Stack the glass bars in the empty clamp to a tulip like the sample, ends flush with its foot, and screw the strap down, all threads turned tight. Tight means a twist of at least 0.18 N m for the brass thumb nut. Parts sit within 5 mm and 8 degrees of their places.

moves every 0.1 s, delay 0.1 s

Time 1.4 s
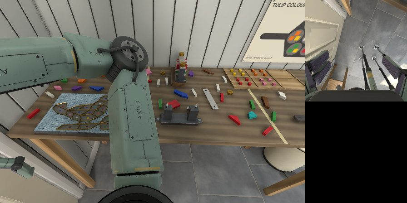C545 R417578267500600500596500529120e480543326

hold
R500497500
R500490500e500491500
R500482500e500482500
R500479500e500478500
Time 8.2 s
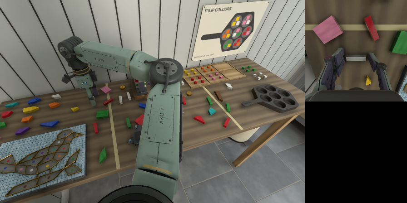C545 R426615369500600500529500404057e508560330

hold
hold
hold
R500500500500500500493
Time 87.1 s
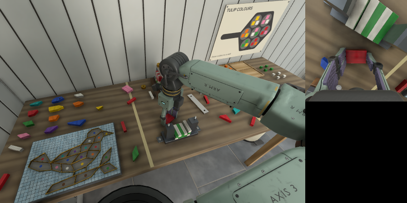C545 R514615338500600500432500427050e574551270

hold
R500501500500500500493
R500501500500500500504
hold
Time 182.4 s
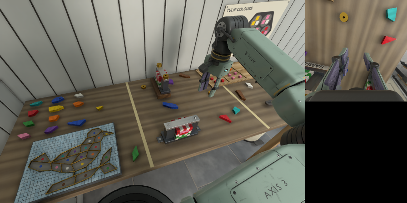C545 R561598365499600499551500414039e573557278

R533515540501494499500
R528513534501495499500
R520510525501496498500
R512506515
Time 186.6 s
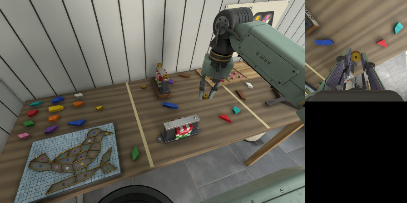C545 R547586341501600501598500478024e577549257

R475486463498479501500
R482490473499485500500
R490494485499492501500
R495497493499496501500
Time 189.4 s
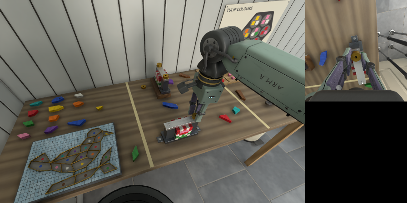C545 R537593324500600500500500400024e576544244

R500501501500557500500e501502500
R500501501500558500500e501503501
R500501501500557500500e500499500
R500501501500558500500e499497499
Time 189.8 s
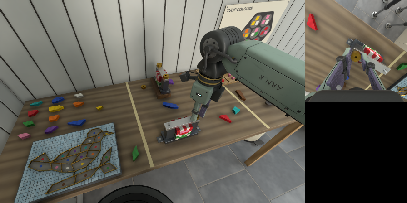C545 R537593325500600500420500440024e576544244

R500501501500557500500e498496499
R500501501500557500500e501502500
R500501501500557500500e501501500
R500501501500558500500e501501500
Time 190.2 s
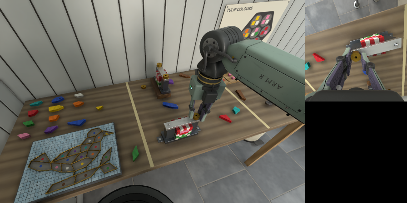C545 R537593325500600500402500519024e576543244

R500501501500558500500e501502500
R500501501500558500500e500500500
R500501501500558500500e502503499
R500501501500558500500e500500501
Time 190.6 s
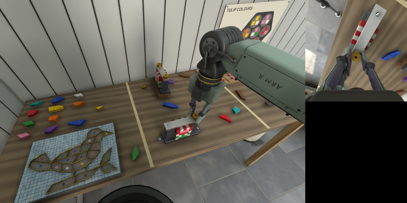C545 R537593325500600500440500580024e576543244

R500501500500557500500e501502500
R500501500501557500500e501503500
R500501500500557500500e500500499
R500501500500554500510e499498499
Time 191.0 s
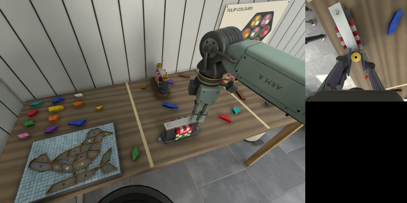C545 R537593325500600500529500596024e576543244

R500501500500534500508
hold
hold
R500499500501496500500
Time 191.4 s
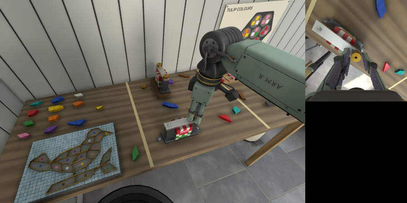C545 R537593325500600500556500583032e576542244

R500499501500477500500
R500498500500456500500
R500499500500445500500
R500500500500443500500e505514505
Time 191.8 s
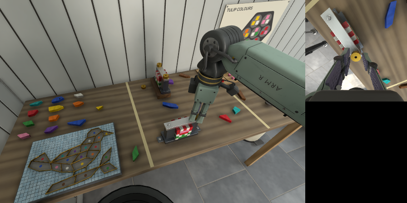C545 R537593325500600500506500600032e578549246

R499500500500443500500e503510505
R500500500500443500500e500501501
R500501500500443500500e500500500
R500500500500443499500e499496499
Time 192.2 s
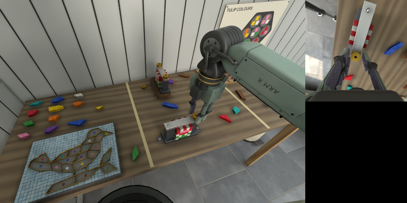C545 R537593325500600500439500579032e578551247

R500500500500442500500e501502500
R500500500500442500500e501502499
R500500500500442500500e500499499
R500500500500443500500e500499500
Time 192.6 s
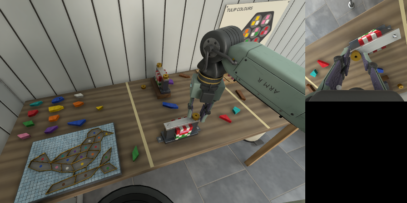C545 R537593325500600500400500498032e578551247

R500500500500442500500e499496498
R500500500500442500500e501503500
R500500499500442500500e500500499
R500500500500442500500e500500500
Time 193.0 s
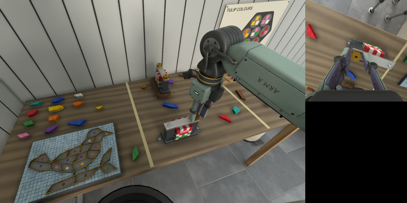C545 R537593325500600500427500432032e578551247

R500500500500442500500e500498499
R500500500500442500500e501504502
R500500500500443500500e500501501
R500500500500442500500e500498497
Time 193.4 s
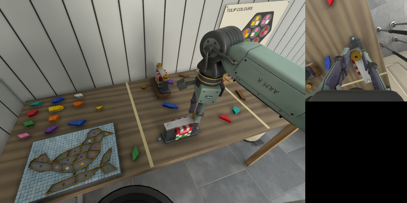C545 R536593325500600500512500401032e579551247

R501500500500443500500e500499499
R500500500500442500500e500498498
R500500501500442500500e501503501
R500500500500442500500e500500499
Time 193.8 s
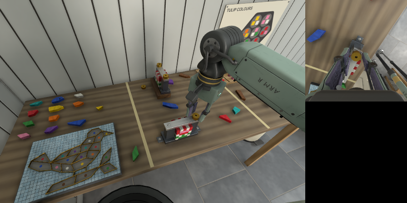C545 R537593325500600500581500441032e578551247

R500500500500442500500e501504502
R500500500500446500500
R500500500500466500500
R500500500500487500500
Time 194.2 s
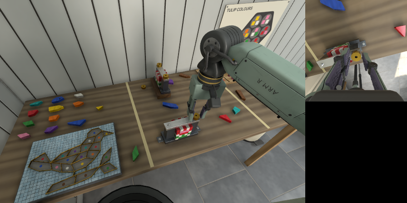C545 R537593325500600500600500506032e579553248

R500500500
hold
R500500500500501500484
R500500500
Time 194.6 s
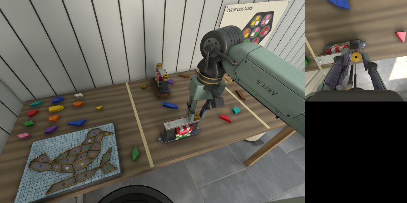C545 R537593325500600500599500511032e579555249

hold
R500501500
hold
hold
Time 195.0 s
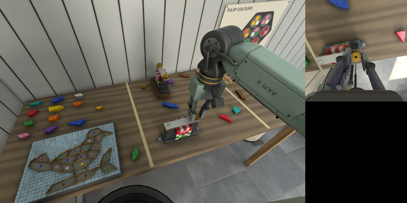C545 R537593325500600500600500510024e580555249

hold
hold
R500501500500503500500
R500501500500523500500
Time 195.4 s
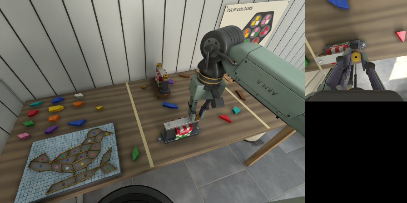C545 R537593325500600500600500510024e579555249

R500501500500544500500e495480491
R500501500500556500500
R500501500500557500500
R500501500500558500500e494483493
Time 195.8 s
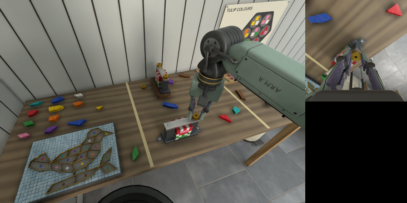C545 R537593325500600500587500450024e578548246

R499501500500558500500e496489496
R499501500500557500500e500499500
R499501501500556500500e501501500
R500501501500557500500e501502500
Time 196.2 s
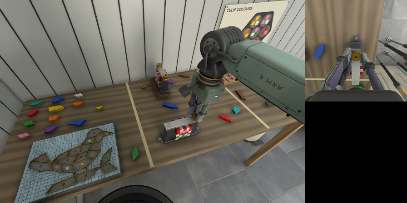C545 R537593325500600500512500401024e576544244

R500501501500559500500e501503501
R500501501500557500500e500500500
R500501501500557500500e501502501
R500501501500558500500e500500500
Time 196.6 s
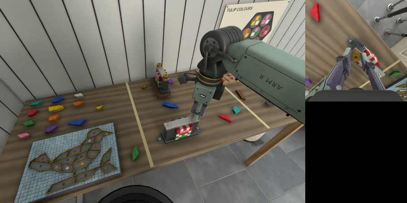C545 R537593325500600500442500419024e576544244

R500501501500557500500e501502500
R500501501500557500500e499497499
R500501501500558500500e500499499
R500501501500557500500e501502500
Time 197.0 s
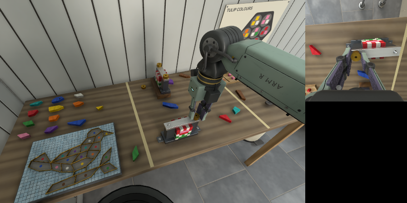C545 R537593325500600500400500498024e576543244

R500501501500558500500e500499499
R500501501500557500500e501502500
R500501501500557500500e501501500
R500501501500558500500e501502500
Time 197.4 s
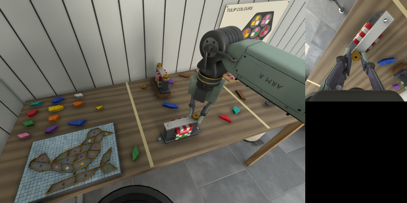C545 R537593325500600500432500573024e576543244

R500501501500557500500e501502501
R500501500500558500500e500500499
R500501500500558500500e501502500
R500501500500557500500e501501499
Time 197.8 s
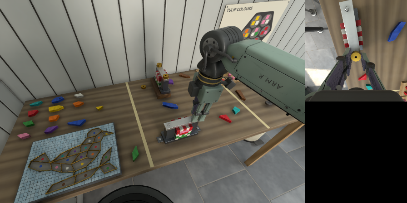C545 R537593325500600500508500600024e576543244

R500501500500554500510e502504501
R500501500500535500508
hold
hold
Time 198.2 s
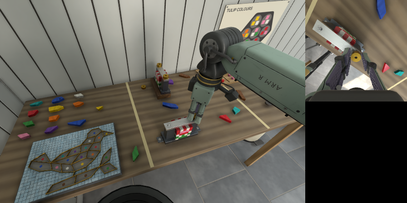C545 R537594325500600500556500583032e576544244

R500500500500496500500
R500500500500477500500
R500500500500456500500e508524508
R500500501500445500500e508524508
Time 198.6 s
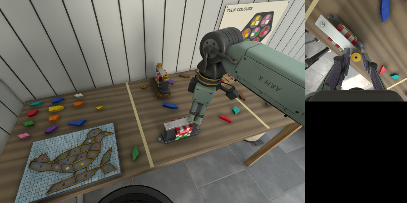C545 R537594325500600500537500593032e577545245

R500500501500443500500e503510504
R500500500500442500500e500498498
R500500499500443500500e500500499
R500500500500442500500e501502500
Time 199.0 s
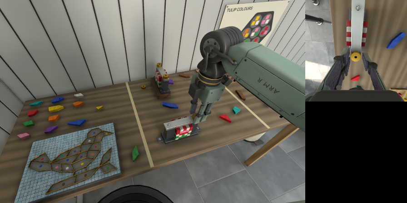C545 R537593325500600500456500590032e578550247

R500500501501443500500e500502502
R500500500501444500500e499496498
R500500499500443500500e501502500
R500500499500442499500e500500500
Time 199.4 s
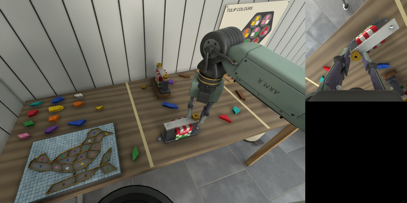C545 R537594325500600500402500519032e579551247

R500500501500442500500e500501501
R500500500500442500500e499498499
R500500500500443500500e500501501
R500500500500443500500e501501499
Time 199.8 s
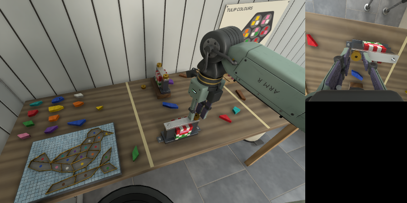C545 R537593325500600500421500439032e578551247

R500500500500443500500e500498499
R500500500500443500500e500500500
R500500500500443500500e500501500
R500500500500443500500e501503501
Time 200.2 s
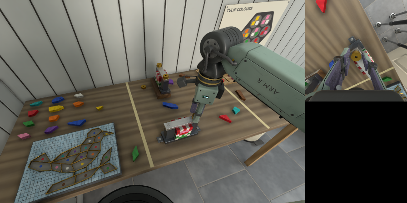C545 R537593325500600500481500402032e579551247

R500500500500443500500e499496499
R500500500500441500500e500498499
R500500500500443500500e499497499
R500500500500442500500e501503501
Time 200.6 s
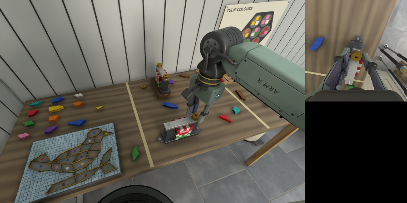C545 R537593325500600500568500427032e578551247

R500500500500443500500e500501501
R500500500501442500500
R501500500501447500500e504517506
R500501500500466500500
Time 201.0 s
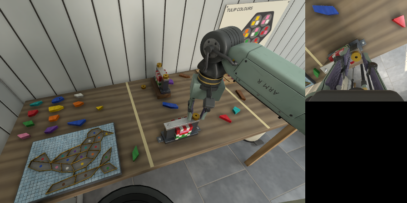C545 R537593325500600500599500490032e579553247

hold
hold
R500499500500500500500
hold
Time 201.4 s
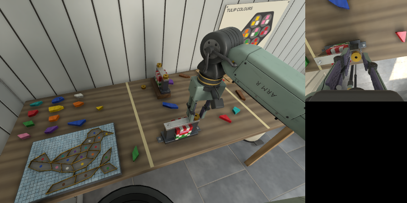C545 R537594325500600500599500510032e580556249

R500500500
R500500500500500500484
Re498493498
hold
Re498492497
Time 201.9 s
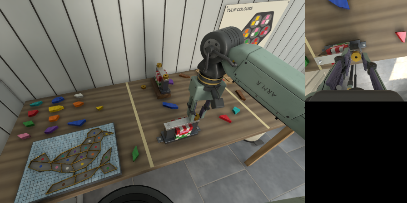C545 R537593325499600500599500511026e580555248

hold
hold
hold
hold
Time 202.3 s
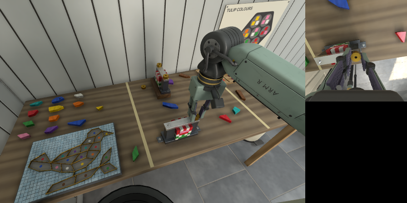C545 R537593325500600500599500510024e579553248

R500500500500504500500e499496498
R500500500500523500500e494481494
R500500500500544500500e494479492
R500500500500555500500
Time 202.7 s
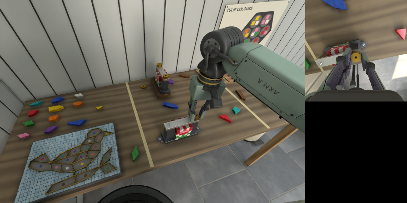C545 R537593325500600500599500489024e578548246

R500500500500558500500e493482494
R500500500500558500500e495488496
R499500500500558500500e499497499
R499500500500557500500e501502501
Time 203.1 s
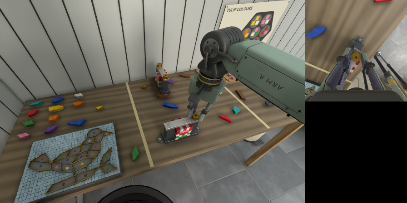C545 R537593325500600500559500419024e576543244

R499500500500558500500e500500500
R499500500500558500500e501502501
R499500501500558501500e500500500
R499500501500557501500e500501501
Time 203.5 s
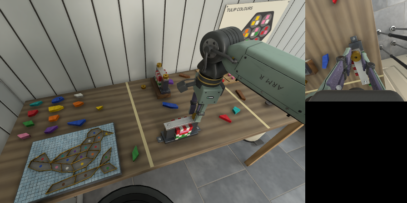C545 R537593324500600500479500402024e576543244

R499500501500557500500e501502501
R500500501500557500500e500499500
R500500501500557500500e501502501
R500500501500557500500e500500501
